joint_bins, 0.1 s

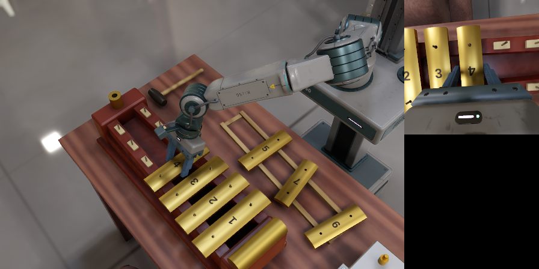R joints -30 57 -64 89 -106 -53 -54, 713 -77 992, 40 0 -92, 0 -100 0, 57. Torso joints 559. Camera 1001 479 1970, -34 -49 -81, -76 64 -7

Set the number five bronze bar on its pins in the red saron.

125 123 124 130 123 125 130 132 128
